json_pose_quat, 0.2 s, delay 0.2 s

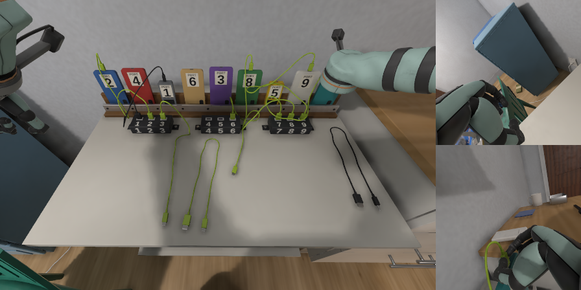R 760 -372 179, 89 -4 -45, -1 -100 6, 2, tips 18 28 90, 16 48 92, 6 38 52. L 444 325 213, 0 -1 -100, 0 -100 1, 15, tips 14 -20 90, 14 -59 92, 5 -37 62. Base. Head 0 33. Camera 236 0 436, 64 0 -77, 0 -100 0
{"right": {"position": [0.760, -0.372, 0.179], "rotation": [0.028, 0.853, 0.011, 0.522], "gripper": 0.002, "thumb": [0.018, 0.028, 0.090], "index": [0.016, 0.048, 0.092], "middle": [0.006, 0.038, 0.052]}, "left": {"position": [0.444, 0.325, 0.213], "rotation": [0.003, 1.000, -0.002, -0.002], "gripper": 0.015, "thumb": [0.014, -0.020, 0.090], "index": [0.014, -0.059, 0.092], "middle": [0.005, -0.037, 0.062]}, "base": [0.000, 0.000, 0.000], "head": [-0.001, 0.575]}

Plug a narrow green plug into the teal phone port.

{"right": {"position": [0.762, -0.372, 0.170], "rotation": [0.028, 0.854, 0.011, 0.520], "gripper": 0.000, "thumb": [0.017, 0.045, 0.081], "index": [0.019, 0.032, 0.080], "middle": [0.006, 0.038, 0.053]}, "left": {"position": [0.445, 0.325, 0.213], "rotation": [0.004, 1.000, -0.002, -0.002], "thumb": [0.015, -0.021, 0.090], "index": [0.015, -0.059, 0.091]}}
